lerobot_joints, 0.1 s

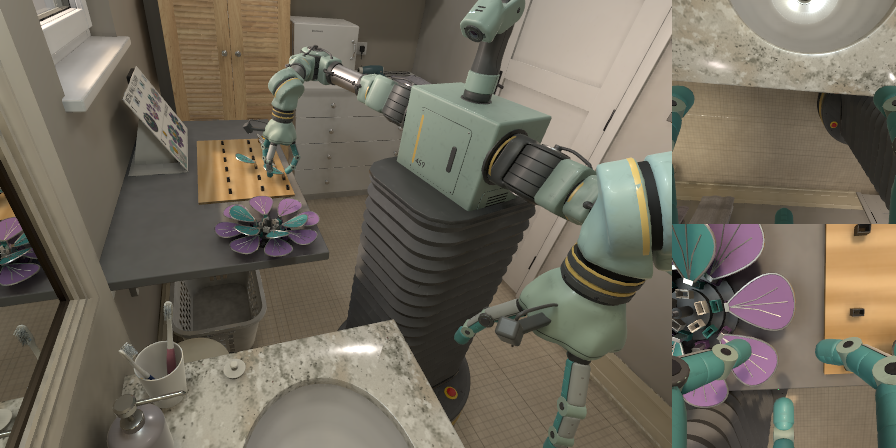R joints 112 75 -109 132 -123 102 -21, 373 -355 144, 13 -2 -99, -69 -72 -8, 57, tips 0 -37 146, 31 18 146, -32 18 146. L joints 115 79 -88 104 -141 151 -101, 372 477 276, 0 0 -100, 40 -91 0, 142, tips 0 82 147, 71 -41 147, -71 -41 147. Torso joints 348. Base. Camera 720 564 645, -44 -69 -58, -87 48 9
{"right_j1.pos": 111.7, "right_j2.pos": 75.2, "right_j3.pos": -109.2, "right_j4.pos": 131.8, "right_j5.pos": -123.3, "right_j6.pos": 101.7, "right_j7.pos": -21.5, "right_grip.pos": 40, "right_thumb_x.pos": 0.0, "right_thumb_y.pos": -37.2, "right_thumb_z.pos": 146.2, "right_index_x.pos": 31.4, "right_index_y.pos": 18.1, "right_index_z.pos": 146.4, "right_middle_x.pos": -32.0, "right_middle_y.pos": 18.2, "right_middle_z.pos": 146.5, "left_j1.pos": 114.6, "left_j2.pos": 78.6, "left_j3.pos": -88.0, "left_j4.pos": 104.0, "left_j5.pos": -140.6, "left_j6.pos": 150.6, "left_j7.pos": -100.5, "left_grip.pos": 100, "left_thumb_x.pos": 0.0, "left_thumb_y.pos": 82.0, "left_thumb_z.pos": 146.6, "left_index_x.pos": 71.1, "left_index_y.pos": -41.1, "left_index_z.pos": 146.5, "left_middle_x.pos": -71.1, "left_middle_y.pos": -41.0, "left_middle_z.pos": 146.5, "t1.pos": 347.9, "forward.pos": 0.0, "left.pos": 0.0, "turn_left.pos": 0.0}

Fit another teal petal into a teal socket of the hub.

{"right_j1.pos": 115.1, "right_j2.pos": 91.7, "right_j3.pos": -111.0, "right_j4.pos": 136.2, "right_j5.pos": -131.9, "right_j6.pos": 101.9, "right_j7.pos": -61.8, "right_grip.pos": 40, "right_thumb_x.pos": 0.0, "right_thumb_y.pos": -37.2, "right_thumb_z.pos": 146.2, "right_index_x.pos": 31.6, "right_index_y.pos": 18.1, "right_index_z.pos": 146.4, "right_middle_x.pos": -31.7, "right_middle_y.pos": 18.2, "right_middle_z.pos": 146.3, "left_j1.pos": 114.6, "left_j2.pos": 78.5, "left_j3.pos": -88.0, "left_j4.pos": 103.9, "left_j5.pos": -140.7, "left_j6.pos": 150.6, "left_j7.pos": -100.5, "left_grip.pos": 100, "left_thumb_x.pos": 0.0, "left_thumb_y.pos": 82.0, "left_thumb_z.pos": 146.6, "left_index_x.pos": 71.1, "left_index_y.pos": -41.1, "left_index_z.pos": 146.5, "left_middle_x.pos": -71.1, "left_middle_y.pos": -41.0, "left_middle_z.pos": 146.5, "t1.pos": 347.8, "forward.pos": 0.0, "left.pos": 0.0, "turn_left.pos": 0.0}
